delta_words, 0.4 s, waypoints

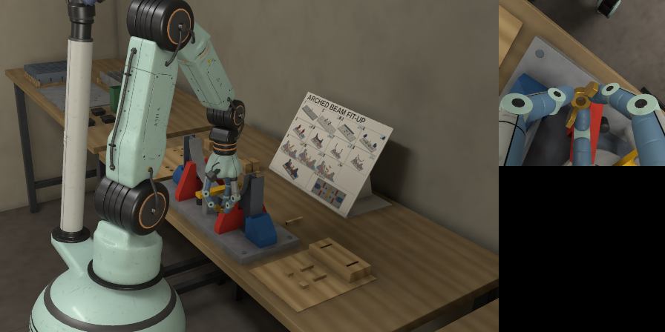R -44 713 1373, -1 100 -5, -68 3 74, 15, tips 0 -17 147, 14 7 146, -12 7 146. Base. Camera 1706, 1 40 92, 100 -4 0

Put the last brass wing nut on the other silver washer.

R left 36 up 15 away 85 ccw 37 tipleft 1 close 15t501515492i486487490m510492494 B499500500
